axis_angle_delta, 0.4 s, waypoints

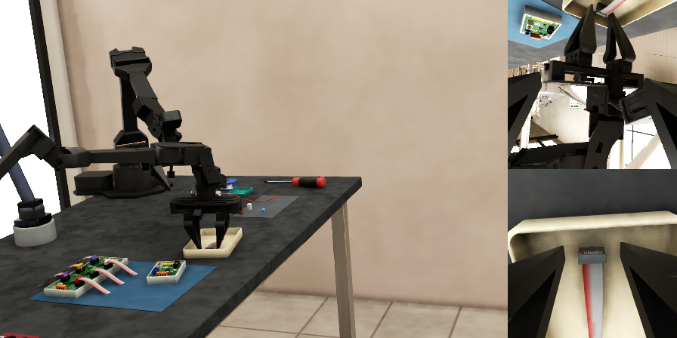R 491 -103 872, -3 2 -100, -100 -7 3, 36. L 408 -7 990, 50 -70 -51, 81 58 -1, 66. Camera 1043 -1554 1376, -28 93 -22, 96 27 -9

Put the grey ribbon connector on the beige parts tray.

right position: -0.2 -0.2 0.2; rotation: -0.88 0.36 -0.32 0.7
left position: 0.0 0.0 0.0; rotation: 0.41 -0.57 -0.71 0.7; gripper: 6.5
